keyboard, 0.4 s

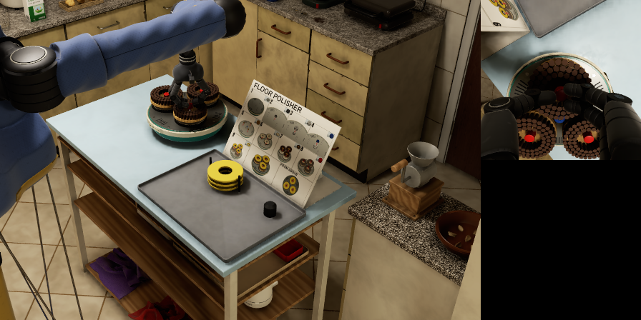R -178 1242 2093, 0 100 0, -98 0 -18, 11, tips 0 -19 158, 15 13 161, -15 16 161. Base. Camera 1393, 0 58 81, 100 -1 0

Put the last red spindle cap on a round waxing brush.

> d1 f6 x11
